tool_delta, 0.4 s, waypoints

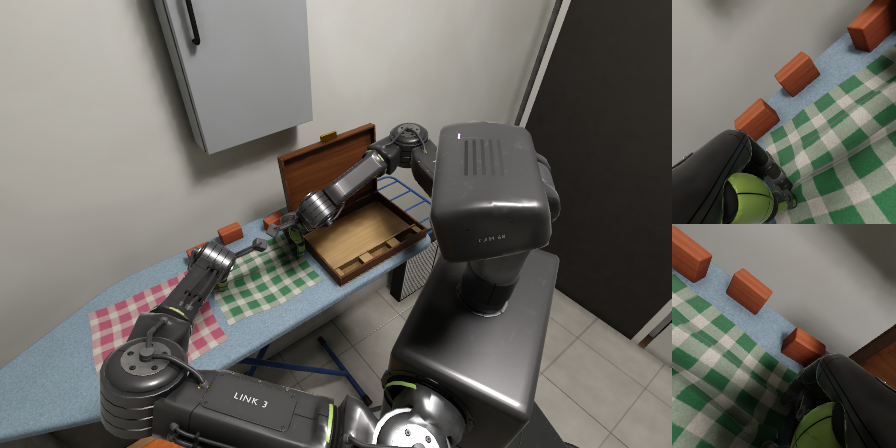R -118 716 698, 0 100 0, -56 0 83, 24, tips 15 19 124, 15 74 126, 6 43 74, -10 41 66, -21 39 59. L -288 727 574, -2 100 0, 56 1 -83, 0, tips 14 -45 125, 16 -59 125, 6 -45 63, -10 -43 56, -22 -42 51. Base. Camera 1626, -1 67 74, 100 1 0

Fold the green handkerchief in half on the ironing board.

R500500513500500501501t500499500i500500500m500500500r500500500l499501500 L499501504499501500500t502481493i503518493m500500500r500500500l500500500 B500500500
